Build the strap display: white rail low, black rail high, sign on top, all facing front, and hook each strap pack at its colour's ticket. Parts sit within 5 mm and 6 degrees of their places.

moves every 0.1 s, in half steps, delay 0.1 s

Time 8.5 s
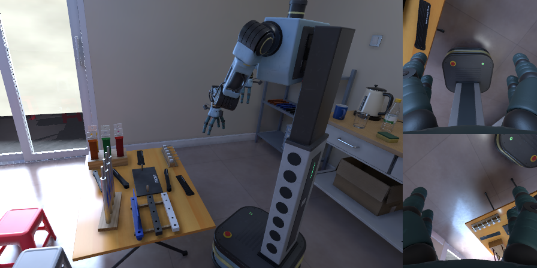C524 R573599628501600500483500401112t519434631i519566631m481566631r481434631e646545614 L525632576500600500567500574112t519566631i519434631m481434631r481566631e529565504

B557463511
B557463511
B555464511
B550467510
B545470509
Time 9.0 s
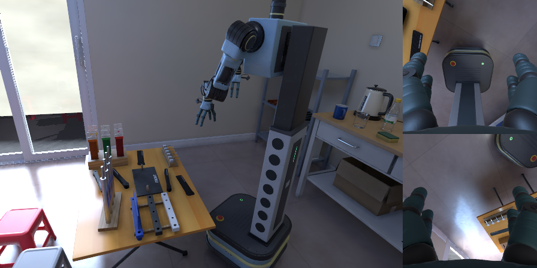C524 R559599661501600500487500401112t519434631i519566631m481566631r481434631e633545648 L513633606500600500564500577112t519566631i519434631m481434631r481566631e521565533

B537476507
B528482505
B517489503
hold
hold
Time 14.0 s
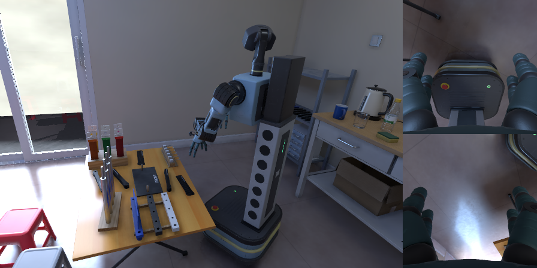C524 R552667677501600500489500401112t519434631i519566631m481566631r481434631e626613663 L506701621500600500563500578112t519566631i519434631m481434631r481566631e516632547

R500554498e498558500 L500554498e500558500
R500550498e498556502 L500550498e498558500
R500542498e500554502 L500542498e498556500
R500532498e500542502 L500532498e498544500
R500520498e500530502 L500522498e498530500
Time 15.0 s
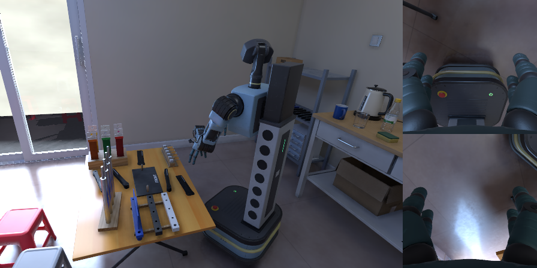C524 R551678677501600500489500401112t519434631i519566631m481566631r481434631e626625663 L506712621500600500563500578112t519566631i519434631m481434631r481566631e516645546

L490446477508508503500t500488500i500512500m500512500r500488500
L483410461514514505500t500489500i500511500m500511500r500489500
L476386448516520507500t500489500i500511500m500511500r500489500
L471370438520522507500t500489500i500511500m500511500r500489500
L463366431520522507500t500489500i500511500m500511500r500489500e458504411
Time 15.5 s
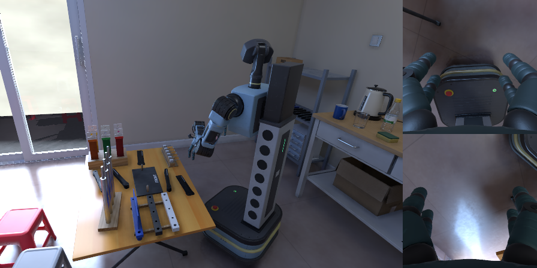C524 R551679677501600500489500401112t519434631i519566631m481566631r481434631e626625663 L503699616497600507568496573086t519550631i519448631m481448631r481552631e514648538

L454370422521522510500t500489500i500511500m500511500r500489500e455496404
L444376414523522512500t500489500i500511500m500511500r500489500e453490398
L433390405525520512500t500489500i500511500m500511500r500489500e458484387
L421406396527516514500t500488500i500511500m500511500r500489500e465476373
L412424391529512514500t500495500i500511500m500511500r500489500e475466356
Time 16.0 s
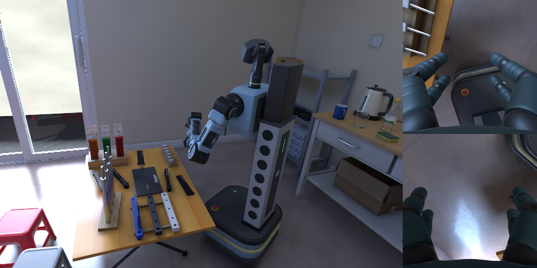C524 R551679677501600500489500401112t519434631i519566631m481566631r481434631e626625663 L492674600492596526578490561049t519531631i519466632m481466632r481534632e505647514

L404442387529510516500t500495500i500505500m500505500r500495500
L400458382531506518500i500505500m500505500r500495500
L399470378530504522500t500493498i500507498m500507498r500493498
L399482376532500524500t500499499i500502499m500502499r500498499
L401490374534496527500i500501500m500501500r500499500
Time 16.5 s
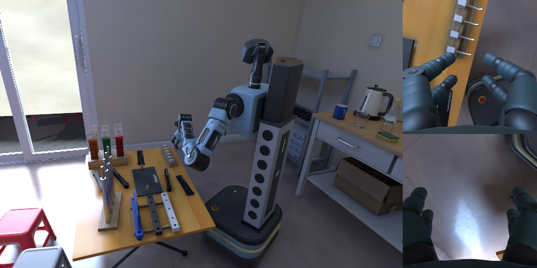C524 R551679676501600500489500401112t519434631i519566631m481566631r481434631e626625663 L475666580485589543582487556034t519524631i519474631m481474631r481526631e505639489

L405502373536490529500t500502501
R502500500 L409510369538486531500
L416518367536480535500
L423524370536476535500
L433528375531470536500
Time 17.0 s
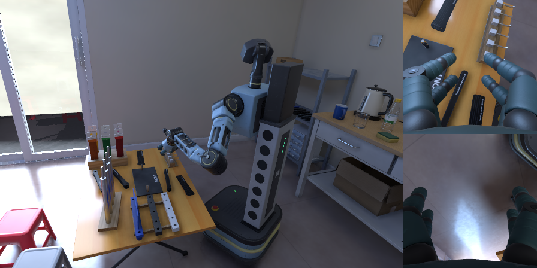C524 R552679677501600500489500401112t519434631i519566631m481566631r481434631e626625663 L456667556465569563580487559036t519526631i519474631m481474631r481526631e527626465

L441530381529466536500
L450528388525462536500
L456526396524458534500
L463524405520456534500
L466522413518454531500
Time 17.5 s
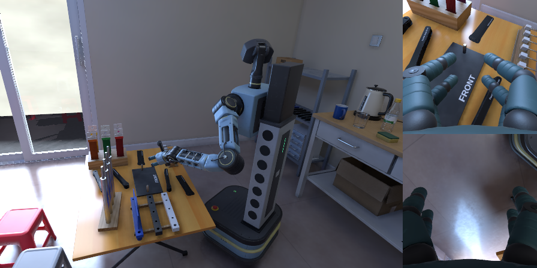C524 R552679677501600500489500401112t519434631i519566631m481566631r481434631e626625663 L445672536438547563567491573036t519526631i519474631m481474631r481526631e541623463

L472520420516452531500
L474516424514452531500
L475514430510452529500
L477512436508450529500
L478510440506450527500
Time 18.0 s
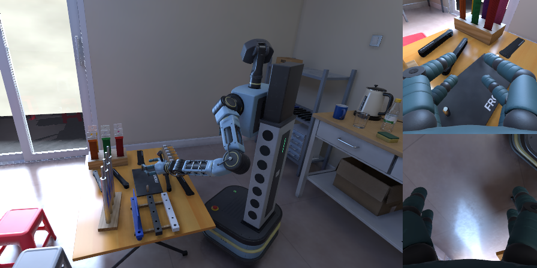C524 R551679676501600500489500401112t519434631i519566631m481566631r481434631e626625663 L439674522414528544544495590036t519526631i519474631m481474631r481526631e548627467

L480510444504450526500
L480508446502450526500
L480508448502450526500
L480508450500448526500
L481506453498450524500
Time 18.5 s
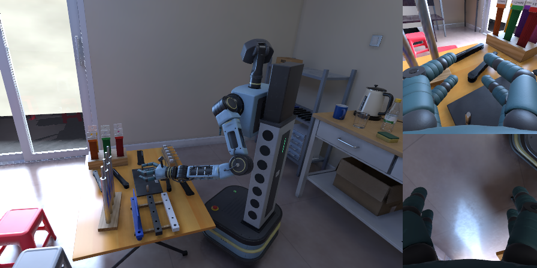C524 R552679677501600500489500401112t519434631i519566631m481566631r481434631e626625663 L434675511402511514514498599036t519526631i519474631m481474631r481526631e555638482

L483506459496454522500
L487504465497462518500
L492502477497474512500
hold
hold
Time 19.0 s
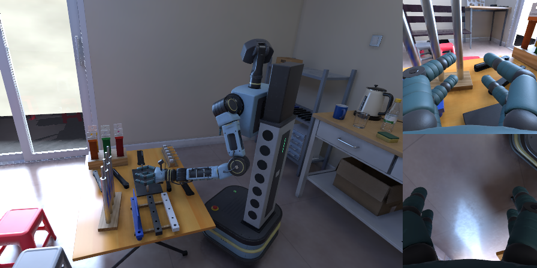C524 R552679677501600500489500401112t519434631i519566631m481566631r481434631e626625663 L432676505400500491491500600036t519526631i519474631m481474631r481526631e554644492

L500500498
hold
hold
L482508493
L461516487500498498500
L436520475500500498500
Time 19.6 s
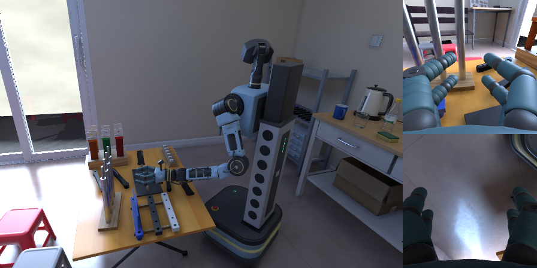C524 R552679677501600500489500401112t519434631i519566631m481566631r481434631e626625663 L431676504400500490490500600036t519526631i519474631m481474631r481526631e552645493

L420520468
L423518462500500500500
L435516459500498500500
L456510469500496500500
hold
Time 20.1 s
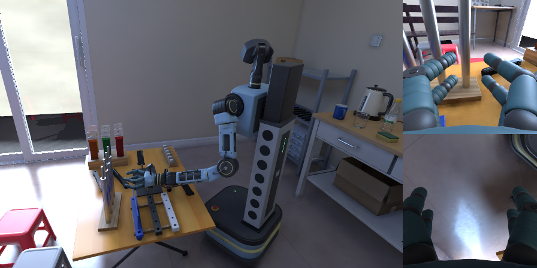C524 R551679677501600500489500401112t519434631i519566631m481566631r481434631e626625663 L417680498400500490490500600036t519526631i519474631m481474631r481526631e539647491

hold
L498500496
hold
hold
L484498499
L466498497
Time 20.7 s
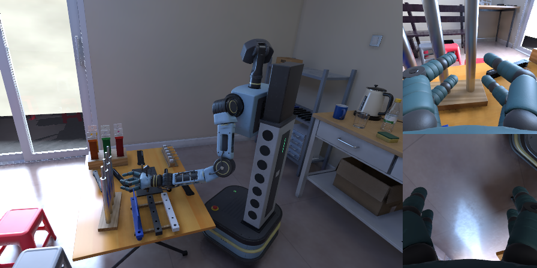C524 R552679677501600500489500401112t519434631i519566631m481566631r481434631e626625663 L415681497401500489489500599036t519526631i519474631m481474631r481526631e537647491

L450498496500502502500
L442500494
L440498492
L444498492
L460500493
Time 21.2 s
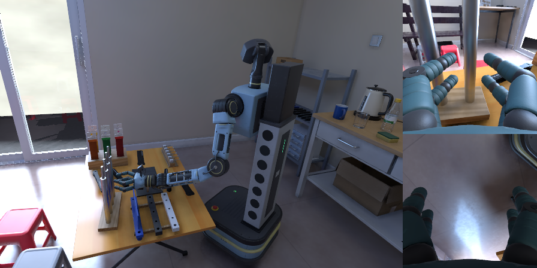C524 R551679677501600500489500401112t519434631i519566631m481566631r481434631e626625663 L406680496401499490490500599036t519526631i519474631m481474631r481526631e527647491

L476500496
hold
hold
L500498500
hold
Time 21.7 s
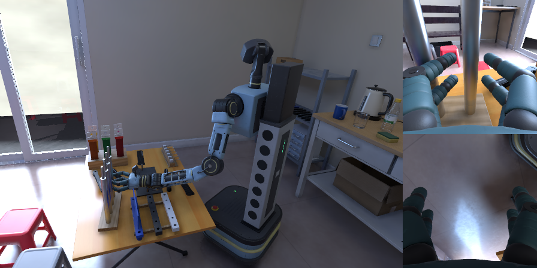C524 R552679677501600500489500401112t519434631i519566631m481566631r481434631e626625663 L401681496401499490490500599036t519526631i519474631m481474631r481526631e524647492

hold
hold
hold
L502498500
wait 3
Lt500488500i500512500m500512500r500488500
Lt500493499i500510498m500510498r500490498
Lt500496500i500504500m500504500r500496500
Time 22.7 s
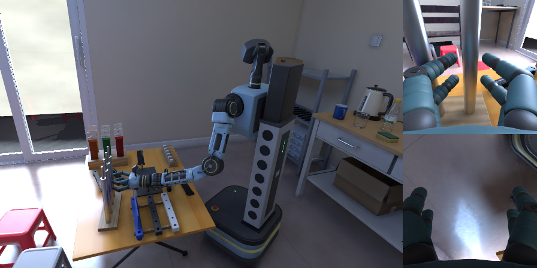C524 R551679677501600500489500401112t519434631i519566631m481566631r481434631e626625663 L401680496401499490490500599022t519519631i519481631m481481631r481519631e524647492

Lt500495500i500505500m500505500r500495500
Lt500490497i500514495m500514495r500486495
Lt500481492i500528487m500528487r500472487
Lt500477488i500534480m500534480r500466480
Lt500480490i500531483m500531483r500469483
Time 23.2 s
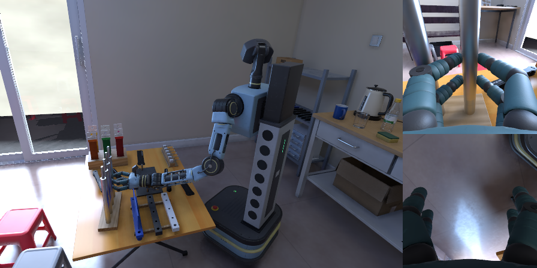C524 R551679677501600500489500401112t519434631i519566631m481566631r481434631e626625663 L401680496401499490490500599015t519515630i519484631m481484631r481516630e524647492

L502488498t500481491i500530483m500530483r500471484
L502470498t500482491
L502450500
L502434502e529508512
L507434509500502500500
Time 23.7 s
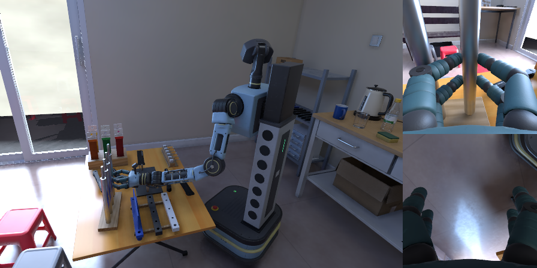C524 R551679677501600500489500401112t519434631i519566631m481566631r481434631e626625663 L402675496401500490490500599015t519515630i519484630m481484630r481516630e527648493

L514444523500508502500t500480490i500532481m500532481r500469482
L527462548500518502500
L541482575500528502500
L553498598500534502500
L560506613500540502500t500479490i500533481m500533481r500468481
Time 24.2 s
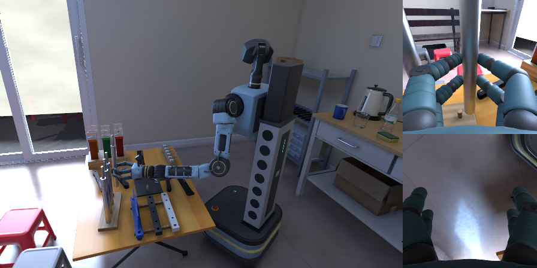C524 R551679677501600500489500401112t519434631i519566631m481566631r481434631e626625663 L407668505400500501501501600015t519515630i519484630m481484630r481516630e534647491

L565508621500542502500
L567508625502544502500
L569504627502544500500
L569502627500544500500
L571500626500546500500
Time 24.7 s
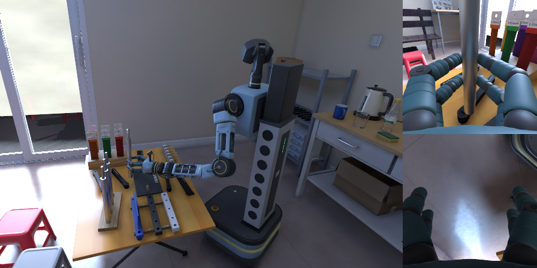C524 R551679677501600500489500401112t519434631i519566631m481566631r481434631e626625663 L419669529404499527527500596015t519515630i519484630m481484630r481516630e536643483

L571500626500546500500
L571500624500546500500
L573500622500546498500
L568498613500542498500
L561498597500538498500
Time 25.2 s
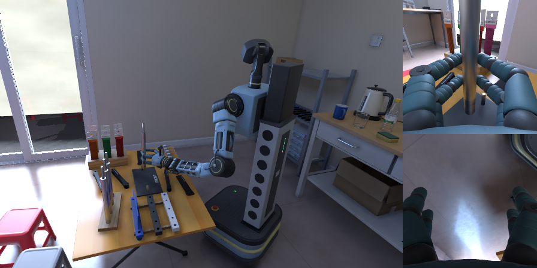C524 R551679677501600500489500401112t519434631i519566631m481566631r481434631e626625663 L432670553415500553553500585015t519515630i519484630m481484630r481516630e532640478

L545498572500528500500
L529498542
hold
hold
hold
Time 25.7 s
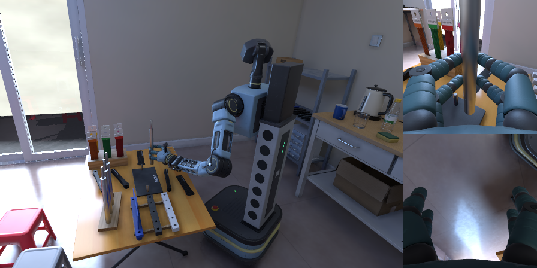C524 R551679677501600500489500401112t519434631i519566631m481566631r481434631e626625663 L438669562422500562562500578015t519515630i519484630m481484630r481516630e529639477

hold
hold
L480502501
L460502501
L442504502
L434504499
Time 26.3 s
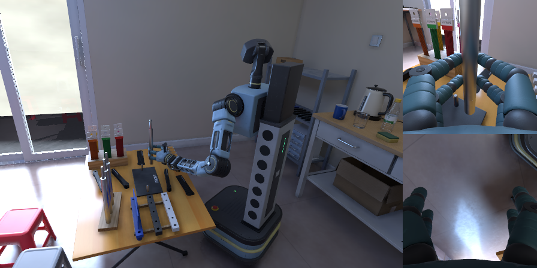C524 R552679677501600500489500401112t519434631i519566631m481566631r481434631e626625663 L435670563422500563563500578015t519515630i519484630m481484630r481516630e525639478

L432504499
L436504499500500500500
L454504499
L472502498
L490504499
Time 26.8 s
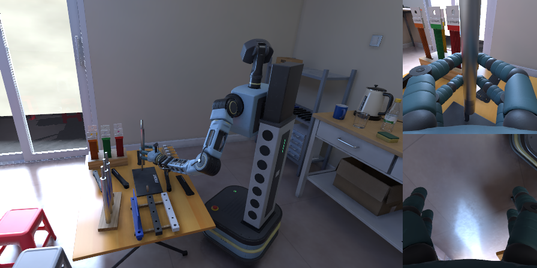C524 R551679677501600500489500401112t519434631i519566631m481566631r481434631e626625663 L423671563423499563563500577015t519515630i519484630m481484630r481516630e515638481

L498506500
L500512500
L500516500t500480491m500533480
L502514500
hold
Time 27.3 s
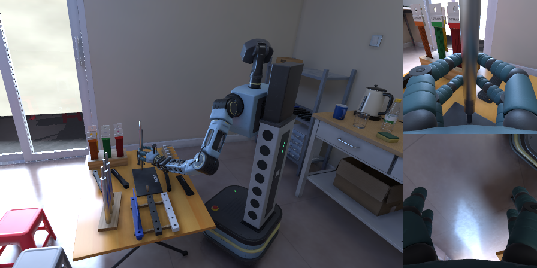C524 R552679677501600500489500401112t519434631i519566631m481566631r481434631e626625663 L422673563422499563563500578015t519515630i519484630m481484630r481516630e514639481

hold
hold
hold
L500516500
L500532500
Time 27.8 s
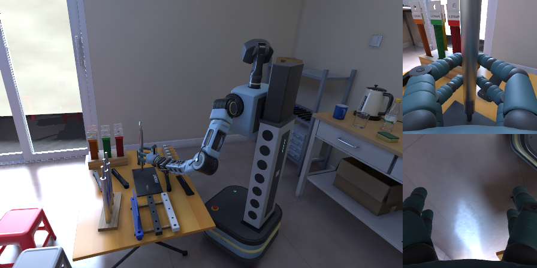C524 R551679677501600500489500401112t519434631i519566631m481566631r481434631e626625663 L422674563422500563563500578015t519515630i519484630m481484630r481516630e514639482

L500546500498500498500
L500548500
L500536500
hold
hold
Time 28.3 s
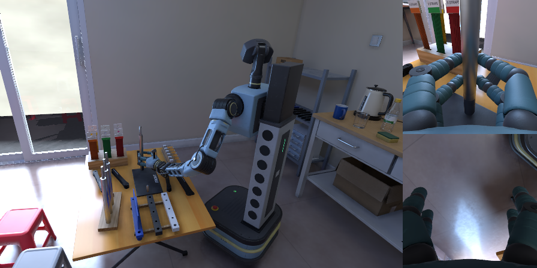C524 R551679677501600500489500401112t519434631i519566631m481566631r481434631e626625663 L422682563422501563563500578015t519515630i519484630m481484630r481516630e512640484

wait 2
Lt500485494i500526487m500526486r500475487
Lt500495499i500509497m500509497r500491497
Lt500501500i500499500m500499500r500501500
Lt500503500i500497500m500497500r500503500
Lt500505500i500495500m500495500r500505500
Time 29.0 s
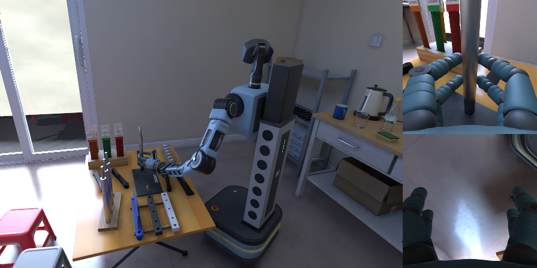C524 R552679677501600500489500401112t519434631i519566631m481566631r481434631e626625663 L422682563422501563563500578020t519518631i519482631m481482631r481518631e512640485

Lt500508500i500492500m500491500r500508500
hold
Lm500495500
L504500496
L517500485
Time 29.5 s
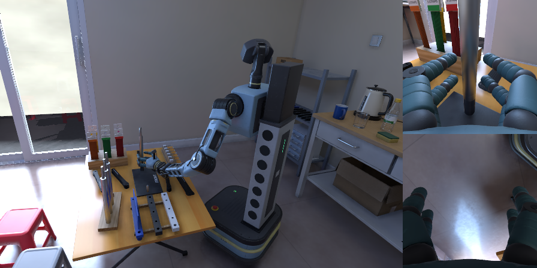C524 R552679677501600500489500401112t519434631i519566631m481566631r481434631e626625663 L422682563422501563563500578035t519526631i519474631m481474631r481526631e512640485

L534498472
L551492464500496502500
L563480459502492502500
L579462458504482504500
L590446454504474504500e624496471
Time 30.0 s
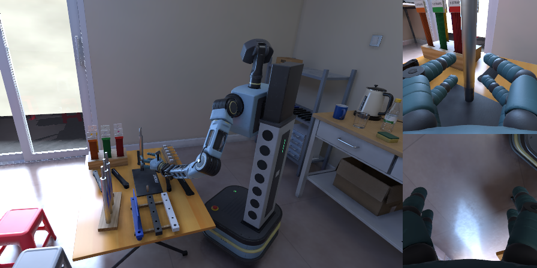C524 R552679677501600500489500401112t519434631i519566631m481566631r481434631e626625663 L431680557420501560560500580035t519526631i519474631m481474631r481526631e521639479

L589438456504470506500
L579440460504472506500
L554458470504480506500
hold
L511488491502494502500
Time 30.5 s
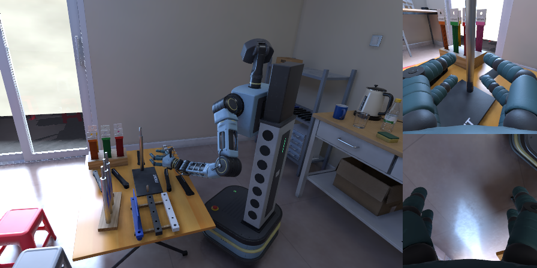C524 R552679677501600500489500401112t519434631i519566631m481566631r481434631e626625663 L444671551412498548548500588036t519526631i519474631m481474631r481526631e539638476

hold
hold
hold
hold
L485496489502494504500
L451490464501478512500e486518521
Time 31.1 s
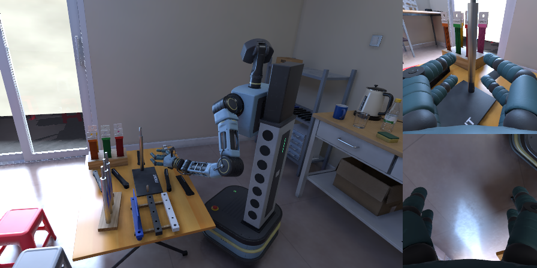C524 R552679677501600500489500401112t519434631i519566631m481566631r481434631e626625663 L445670550411497546546500589036t519526631i519474631m481474631r481526631e542638477

L399482422502452522500e473536544
L355474371504424530500e456552573
L335474321506394531500e438562602
L345488288506372523500e425562625
L382514281512358507500e415554642
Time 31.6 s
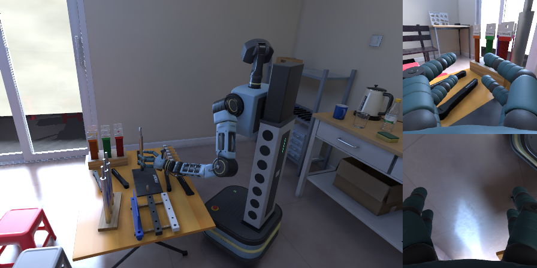C524 R552679677501600500489500401112t519434631i519566631m481566631r481434631e626625663 L422666530402481509509503600036t519526631i519474631m481474631r481526631e533646489

L431546300517358489500e411540648
L475572346522370474500e413522642
L508584398523392466500e425508625
L522574443520422467500e441500596
L520550475516452475500e463498561
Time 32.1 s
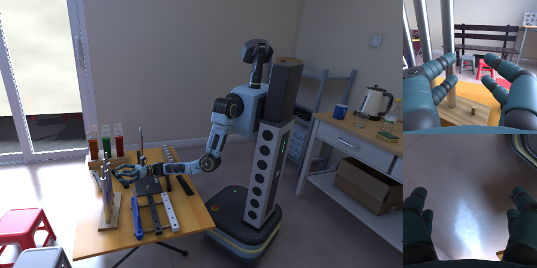C524 R551679677501600500489500401112t519434631i519566631m481566631r481434631e626625663 L411676495426490433433497574036t519526631i519474631m481474631r481526631e518651513

hold
hold
L504504498
hold
L502500498500498500500
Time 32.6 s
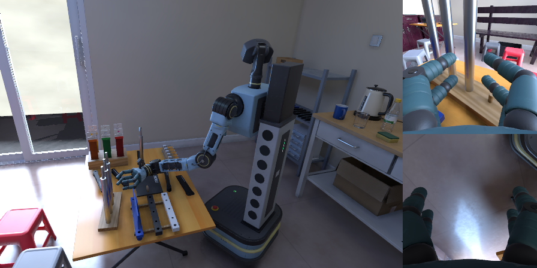C524 R552679677501600500489500401112t519434631i519566631m481566631r481434631e626625663 L413681494437500422422500563036t519526631i519474631m481474631r481526631e516651517

hold
L493498489
L482498477
L471498462
L465500453
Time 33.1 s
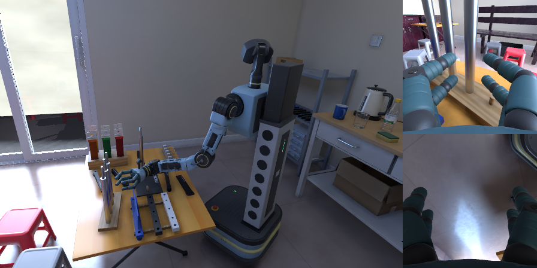C524 R552679677501600500489500401112t519434631i519566631m481566631r481434631e626625663 L412680492438500422422500562036t519526631i519474631m481474631r481526631e515651517

L462500449
L462500449
L469498458
hold
hold
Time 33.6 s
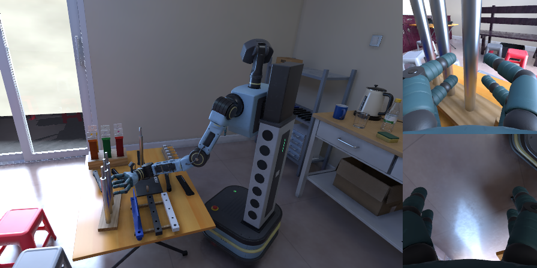C524 R551679677501600500489500401112t519434631i519566631m481566631r481434631e626625663 L405681482438500422422500562036t519526631i519474631m481474631r481526631e507648514

hold
hold
Li500501500m500501500
Lt500489500i500511500m500511500r500489500
hold
Lt500495500i500505500m500505500r500495500
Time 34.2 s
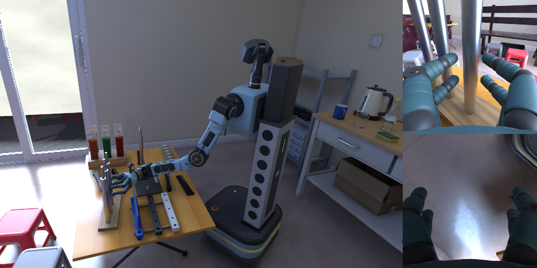C524 R552679677501600500489500401112t519434631i519566631m481566631r481434631e626625663 L404680482437500422422500563026t519521631i519478631m481478631r481522631e507648514

Lt500495498i500510497m500510497r500491497
Lt500487494i500523490m500522490r500478490
Lt500478489i500534481m500533481r500467481
L500486500i500532481r500467481
L500466500i500532481
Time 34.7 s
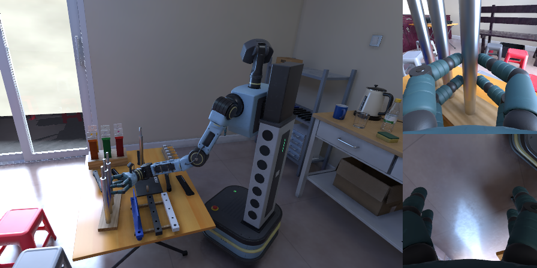C524 R551679677501600500489500401112t519434631i519566631m481566631r481434631e626625663 L404680482437500422422500563015t519515629i519484630m481484630r481516630e507648514

L502444500t500481491r500469482
L504428500
L515432509498504502500
L533444520496508502500e555514484
L561468537496516504500
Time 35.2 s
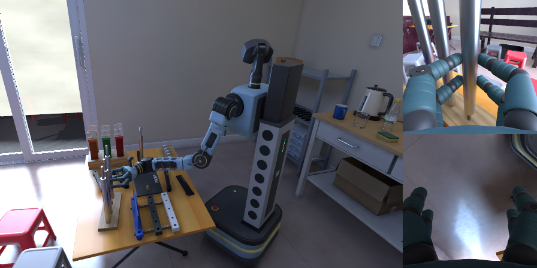C524 R551679677501600500489500401112t519434631i519566631m481566631r481434631e626625663 L406670483436500423423500564015t518516629i519484630m481484630r481516630e514650513

L590488555494524506500
L614504563494530506500
L629512568496536506500
L638514564498538504500e646484445
L642512563500540502500e643468436
